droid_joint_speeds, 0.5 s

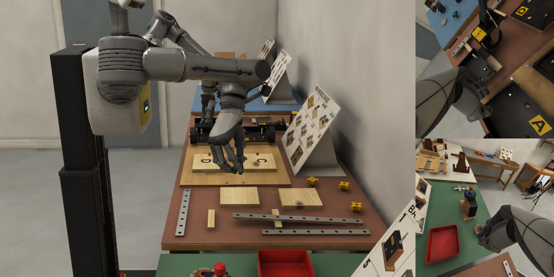R joints 90 98 -91 118 -95 104 -10, 429 -478 1073, 28 -4 -96, -63 -77 -15, 0, tips 18 45 134, 26 55 136, 6 56 134, -11 55 131. L joints 70 108 -103 120 -99 64 -67, 323 481 903, -15 -43 -89, -2 -90 43, 25, tips 15 -30 134, 25 -71 135, 7 -72 135, -11 -71 131. Torso joints 739. Base. Camera 392 -1513 1508, -3 94 -33, 100 3 -2

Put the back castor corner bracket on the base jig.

[0.01, 0.01, 0.01, 0.00, 0.01, 0.01, -0.01, 1.00, 0.000, 0.000, 0.000, 0.000, 0.000, 0.000, 0.000, 0.000, 0.000, 0.000, 0.000, 0.000, 0.41, 0.23, -0.18, 0.19, -0.10, 0.16, 0.22, 0.53, -0.006, 0.027, 0.000, 0.000, -0.028, 0.000, 0.000, -0.027, 0.000, 0.000, -0.029, 0.000, -0.005, 0.000, 0.000, 0.000]
